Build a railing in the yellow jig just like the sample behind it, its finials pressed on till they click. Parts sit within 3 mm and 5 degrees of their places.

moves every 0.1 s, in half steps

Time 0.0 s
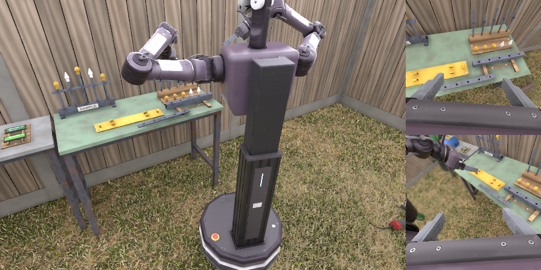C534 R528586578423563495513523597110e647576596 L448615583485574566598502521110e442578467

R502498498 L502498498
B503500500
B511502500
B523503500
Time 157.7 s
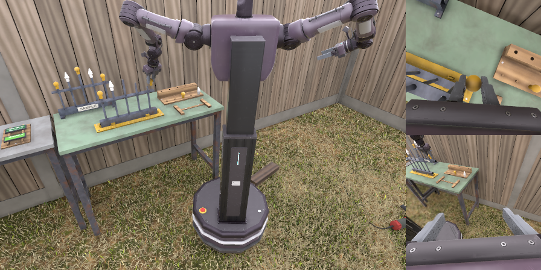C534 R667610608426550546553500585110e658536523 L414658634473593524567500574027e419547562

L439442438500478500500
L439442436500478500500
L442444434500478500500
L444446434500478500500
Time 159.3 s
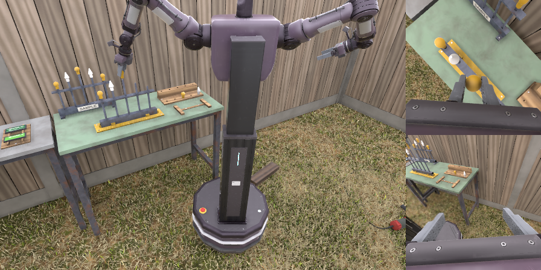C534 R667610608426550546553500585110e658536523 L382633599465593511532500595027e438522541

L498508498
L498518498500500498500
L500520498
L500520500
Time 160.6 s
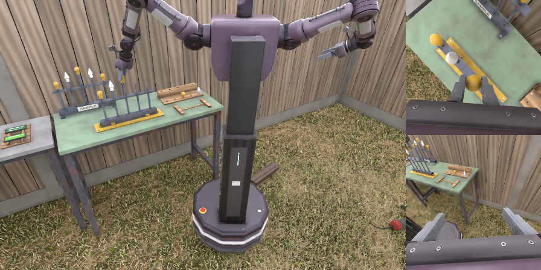C534 R667610608426549546553500585110e658536523 L382639599466593511531500595028e435525542

hold
hold
hold
L500494498
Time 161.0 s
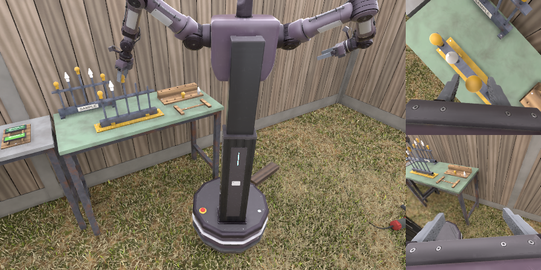C534 R666610608426550546553500585110e658536523 L382640599466593511531500595052e435525542

L500478498
L504460501
L520450513e518484487
L540454527500502500500e508502477
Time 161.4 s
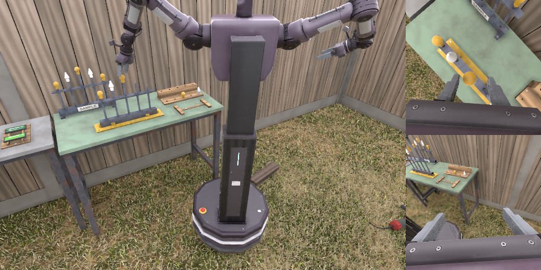C534 R666609608427550546553500585110e658536523 L385631601466593511532500595052e438522540

L561484540500506500500e486530475
L573516548500512500500e472536498
L577540549500520498500
L578552547500526500500
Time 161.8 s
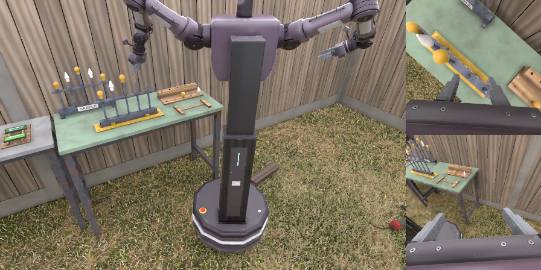C534 R667610608426549546553500585110e658536523 L399634610467593515540500591052e434528539

L578556545500530500500
L578556543500532500500
L577554540502530500500
L579554541502530498500
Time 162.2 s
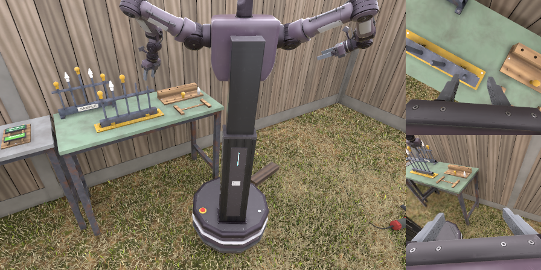C534 R667610608426550546553500585110e658536523 L417646620471593522560500580052e426535548

L579554541502532500500
L577554540500532500500
L576554542500530500500
L578554543502530500500
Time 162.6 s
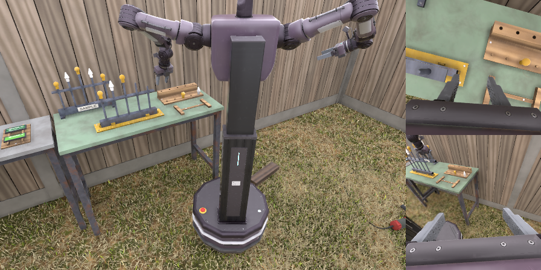C534 R667610608426550546553500585110e658536523 L435659630477593528578500563052e418551558

L579554541502530500500
L578552543500530500500
L576552546500530500500
L575550550502528498500
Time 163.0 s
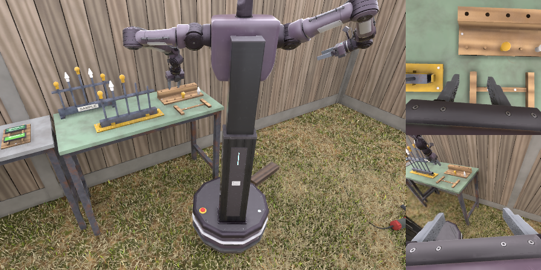C534 R667610608426550546553500585110e658536523 L454672642485593533591500541052e416575568

L574544554502528500500
L574540560502526500500
L570536568500524500500
L566534571500524500500
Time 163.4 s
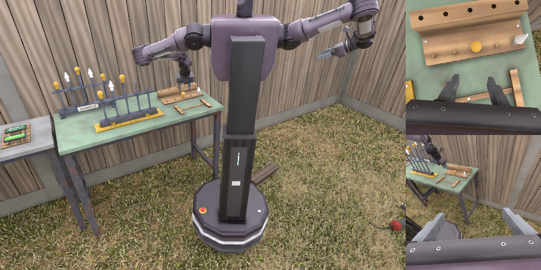C534 R667610608426550546553500585110e658536523 L470681657492593536598500522052e422599577

L563528575502522498500
L559524578502520500500
L556518582502518500500
L551514585500516500500
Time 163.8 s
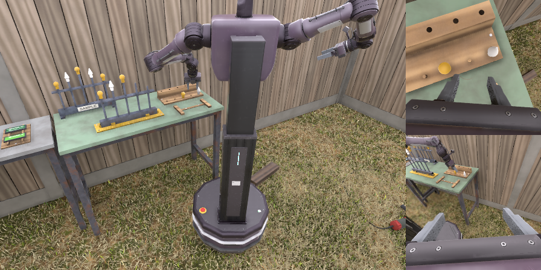C534 R667610608426550546553500585110e658536523 L482686672497593537600500508052e434612590

L545510586500512500500
L540506581502510498500
L529502561502508498500
L518500539502506500500
